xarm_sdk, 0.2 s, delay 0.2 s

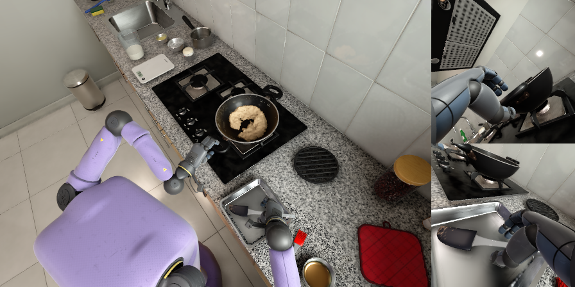R 452 -325 18, -5 33 -94, 99 15 -1, 40, tips 17 12 106, 26 68 106, 7 68 106. L 536 -59 128, 82 -2 -57, -57 1 -82, 36, tips 17 -14 105, 26 -66 106, 7 -66 106. Camera 201 -420 891, 39 39 -83, 57 -81 -12
right.set_servo_cartesian([452.0, -324.6, 18.0, -179.7, -19.8, 98.4])
right.set_gripper_position(411)
right.move_thumb(16.7, 12.4, 105.6)
right.move_index(26.3, 67.9, 106.4)
right.move_middle(7.2, 67.9, 106.4)
left.set_servo_cartesian([536.3, -59.5, 127.6, -124.8, 0.2, -91.2])
left.set_gripper_position(368)
left.move_thumb(16.7, -14.5, 105.3)
left.move_index(26.3, -65.8, 106.3)
left.move_middle(7.2, -65.8, 106.3)

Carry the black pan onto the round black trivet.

right.set_servo_cartesian([451.1, -325.1, 21.4, -179.7, -19.8, 98.4])
right.set_gripper_position(431)
right.move_thumb(16.9, 12.2, 105.7)
right.move_index(26.3, 68.9, 106.4)
right.move_middle(7.2, 68.2, 106.2)
left.set_servo_cartesian([536.8, -59.6, 127.7, -124.8, 0.2, -91.3])
left.set_gripper_position(274)
left.move_thumb(16.7, -19.5, 105.3)
left.move_index(26.3, -60.8, 106.3)
left.move_middle(7.2, -60.8, 106.3)
